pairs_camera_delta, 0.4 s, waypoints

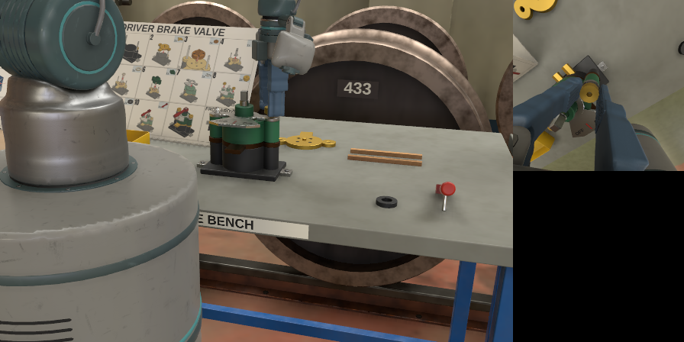R 37 -121 1130, -1 94 33, 33 31 -89, 28. Camera 1251, 1 -94 -33

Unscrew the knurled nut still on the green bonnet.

position x=+4 y=-1 z=+4 rotation rx=+0.8 ry=-19.7 rz=-7.2 grip=+15
